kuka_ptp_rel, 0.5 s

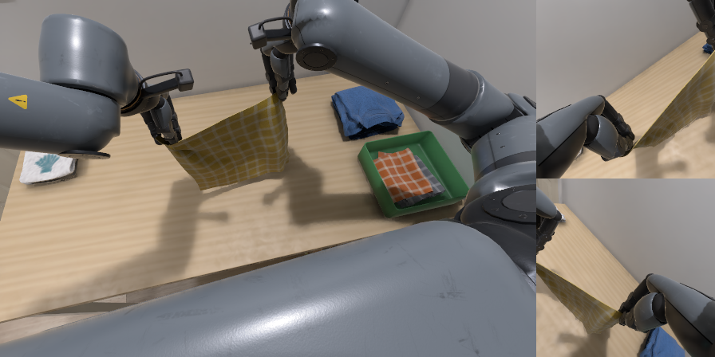R joints 37 55 -28 139 58 -104 59, 460 -138 318, -21 -2 -98, 97 15 -21, 0, tips 15 44 123, 24 51 125, 6 51 126, -13 47 121. L joints 136 65 -134 144 72 -46 105, 437 82 285, -21 -3 -98, -98 -1 21, 0, tips 15 -40 123, 23 -47 124, 6 -52 126, -13 -48 121. Torso joints 712. Base. Camera 111 -18 666, 44 -12 -89, -26 -96 0

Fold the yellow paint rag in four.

R: PTP_REL {A1 0.05, A2 0.74, A3 0.01, A4 0.19, A5 0.51, A6 0.53, A7 0.17}
R: GRIP(0.1)
L: PTP_REL {A1 1.01, A2 -0.50, A3 -0.75, A4 0.19, A5 0.21, A6 0.57, A7 0.36}
